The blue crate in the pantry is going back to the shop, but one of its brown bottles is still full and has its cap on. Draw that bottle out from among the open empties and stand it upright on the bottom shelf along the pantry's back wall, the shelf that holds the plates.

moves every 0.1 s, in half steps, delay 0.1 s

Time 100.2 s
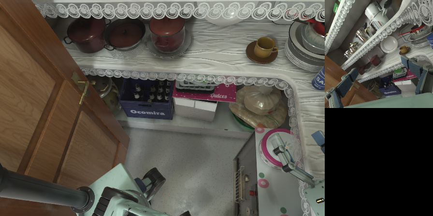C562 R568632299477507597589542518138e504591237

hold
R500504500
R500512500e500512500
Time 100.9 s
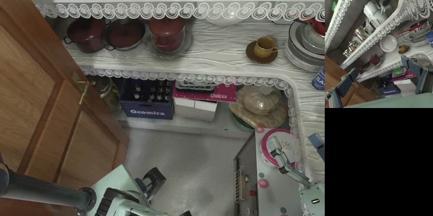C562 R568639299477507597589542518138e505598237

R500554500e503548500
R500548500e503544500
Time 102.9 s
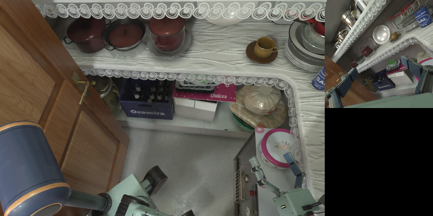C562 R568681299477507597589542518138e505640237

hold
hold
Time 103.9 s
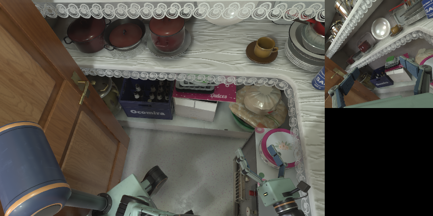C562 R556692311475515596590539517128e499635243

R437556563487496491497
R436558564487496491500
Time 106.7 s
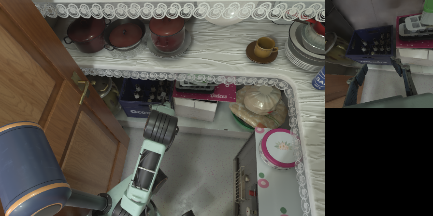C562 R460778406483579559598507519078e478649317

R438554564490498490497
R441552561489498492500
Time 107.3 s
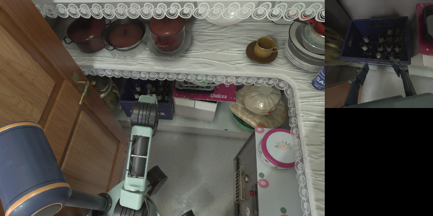C562 R444793422488586550598502522074e465663332

R485514517498500499497
R494506508500500500500
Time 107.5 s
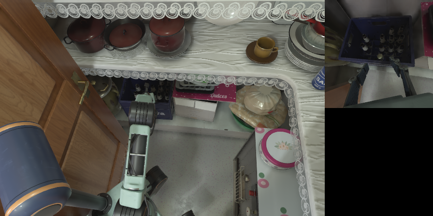C562 R441795425489587548598500522073e462668335

hold
hold
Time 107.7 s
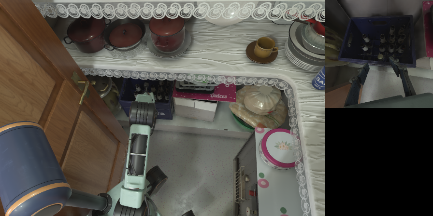C562 R440795425489587548598500522071e462668335

hold
hold
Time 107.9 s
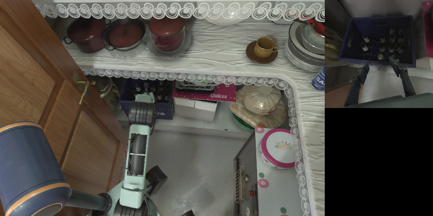C562 R440795425489587549598500522071e461668335

hold
R499508512500508500495
R498518523500518500487
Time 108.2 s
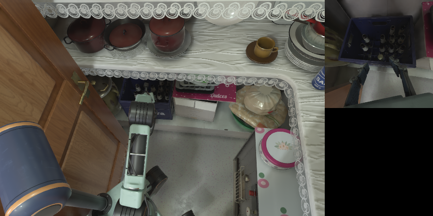C562 R441796426490587549598500520070e460668336

R495530531500526500500
R496534539503532500490e429540523
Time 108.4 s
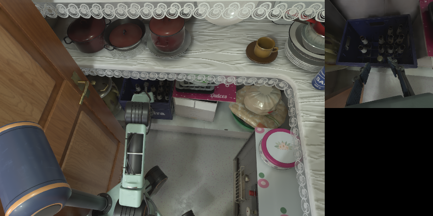C562 R440799429494587550599500511058e454672338

R495542541500532500500e440556525
R498550540496528499500e461568523
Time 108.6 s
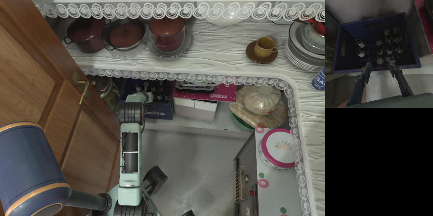C562 R440803434500587550600500498051e448677341

R499560532493520500500e490578525
R502562521490512500500
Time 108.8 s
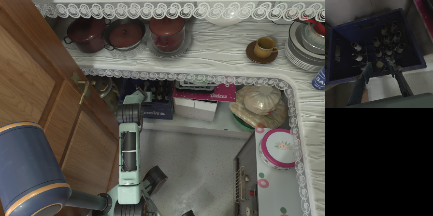C562 R439809437504588547600500490052e446686343

R502564514487506501500
R500560510486502502500
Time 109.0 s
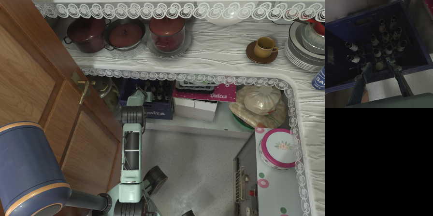C562 R439816439505590542599500488051e449694345

R502554507486500502500
R504544505489500502500
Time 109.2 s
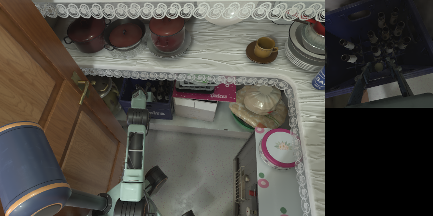C562 R439821440505592538599500488052e450699346

R500534503492498501500
R500526500494500501500
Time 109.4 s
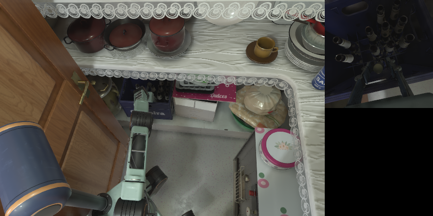C562 R440825440504594534599500488052e452707346

R503514500497500500500
R500504500
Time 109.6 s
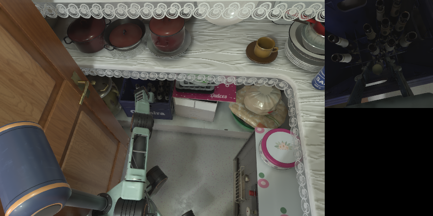C562 R440828440504595532599500488052e452713346

hold
hold
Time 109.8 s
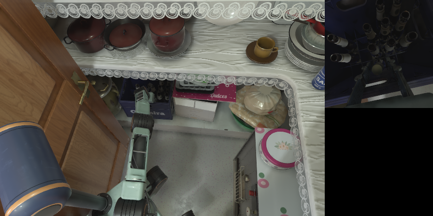C562 R440828440504595532599500488052e452713346

R500500500500500500473
hold
hold
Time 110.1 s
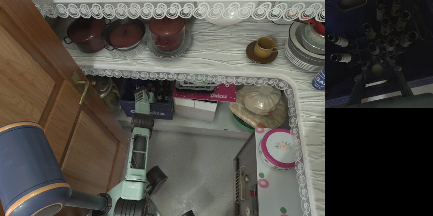C562 R440828440504595532599500488048e452713346

hold
hold
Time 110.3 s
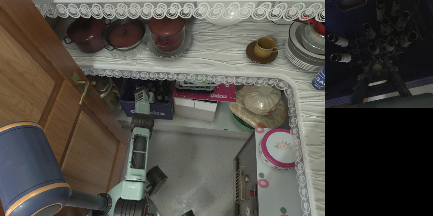C562 R440828440504595532599500488030e452712346

hold
hold
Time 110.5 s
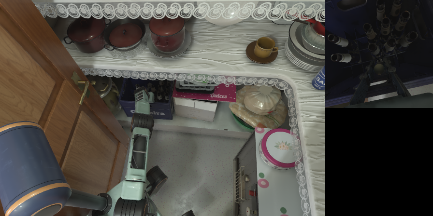C562 R440828440504595532599500488030e452712346

R502500501500500500494
hold
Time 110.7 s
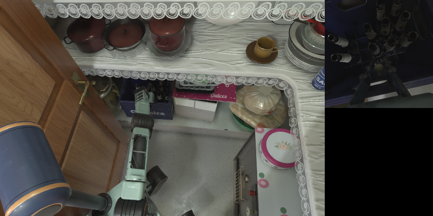C562 R440828440504595532599500488030e452712346

hold
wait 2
Re514504498
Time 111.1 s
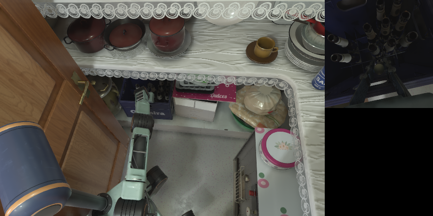C562 R440828440504595532599500488029e452713346

Re524510498
R501500498e528512498
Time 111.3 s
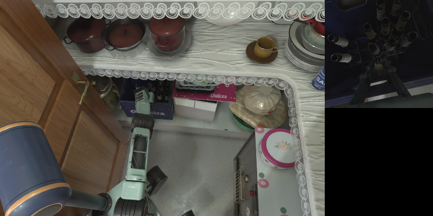C562 R440828440504595532599500488029e454714346

Re527512497
Re528516496
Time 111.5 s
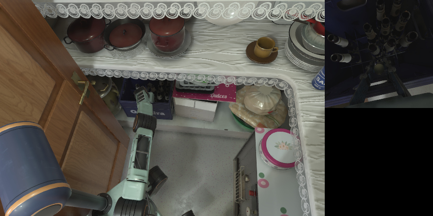C562 R439828440504594533599500488029e457715346

Re528522496
Re526522494
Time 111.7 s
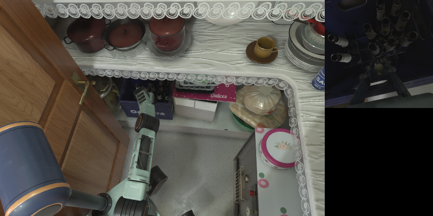C562 R439828440504594533599500488029e458716345

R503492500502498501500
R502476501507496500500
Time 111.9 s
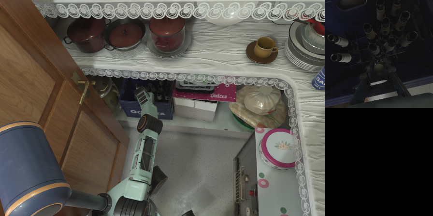C562 R439828440504594533599500488029e461718345

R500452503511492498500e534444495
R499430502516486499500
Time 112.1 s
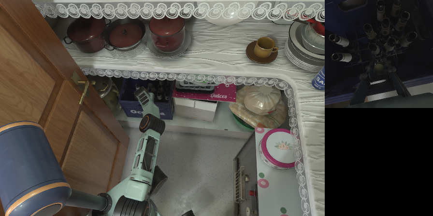C562 R440825440503593536600500490030e466712344

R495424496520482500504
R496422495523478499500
